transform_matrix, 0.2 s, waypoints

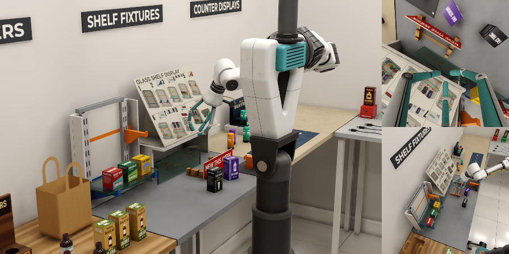R 562 -404 209, 47 -1 -89, -5 100 -3, 28, tips 0 -20 199, 18 10 199, -17 10 199. Base. Camera -739 1393 837, 57 -77 -27, -80 -59 -1
matrix: -0.884 -0.047 0.465 0.562 -0.056 0.998 -0.006 -0.404 -0.464 -0.031 -0.885 0.209; gripper: 0.028; thumb: 0.000 -0.020 0.199; index: 0.018 0.010 0.199; middle: -0.017 0.010 0.199
base: 0.000 0.000 0.000

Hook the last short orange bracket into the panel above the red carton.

matrix: -0.886 -0.046 0.461 0.524 -0.051 0.999 0.001 -0.459 -0.460 -0.022 -0.888 0.190; middle: -0.018 0.010 0.199
